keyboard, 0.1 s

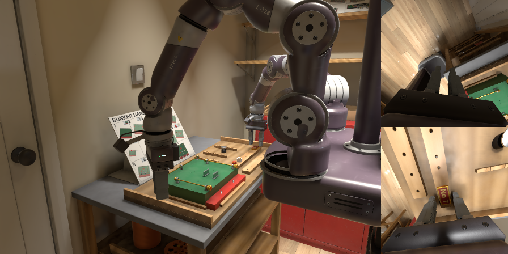R 324 433 1360, 0 100 0, -84 0 54, 42. L -80 314 619, 0 100 0, -29 0 96, 22. Base. Camera 494, -1 24 97, 100 3 0

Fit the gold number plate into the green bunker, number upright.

R> a1 s1
